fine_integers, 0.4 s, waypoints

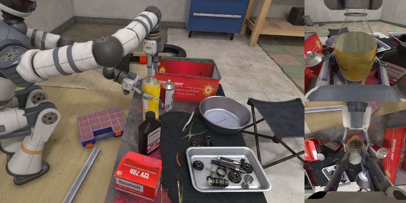R 587 -326 528, 1 -1 -100, 84 54 0, 31. L 593 -334 413, 50 -83 -26, -85 -52 0, 75. Camera 71 -919 955, 53 59 -61, 76 -65 3
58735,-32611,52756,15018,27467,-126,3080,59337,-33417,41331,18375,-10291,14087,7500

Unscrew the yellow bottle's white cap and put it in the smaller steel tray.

58707,-32449,53028,1610,31388,56,102,59355,-33510,41374,18363,-10297,14091,6961
